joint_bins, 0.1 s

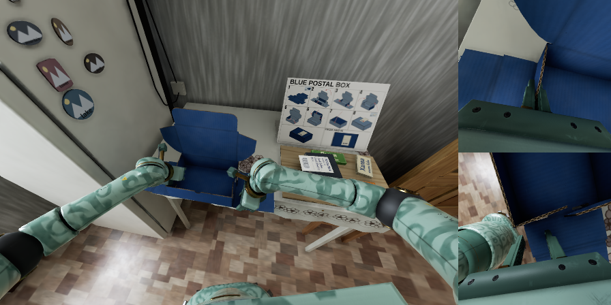R joints 50 35 -72 112 75 -90 26, 405 -76 777, 11 27 -96, 94 -34 2, 42. L joints 46 36 -61 96 45 -69 61, 562 162 773, 56 -16 -81, -27 -96 0, 3. Torso joints 303. Base. Head -6 49. Camera 158 -7 1336, 66 -6 -75, -10 -100 0

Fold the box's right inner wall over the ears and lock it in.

111 135 132 143 97 139 147 53 128 128 128 128 128 128 128 0 128 128 128 128 128 128
